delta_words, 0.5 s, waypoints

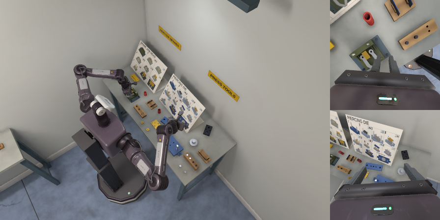R 116 1383 753, 30 73 61, 89 0 -45, 110. L -283 1648 1161, 20 98 0, -2 1 -100, 22. Base. Camera 2591, 1 85 52, 100 -1 0

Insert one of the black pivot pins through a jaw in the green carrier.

R right 0 L right 38 down 3 near 59 tipaway 2 cw 35 tipleft 8 B500500500
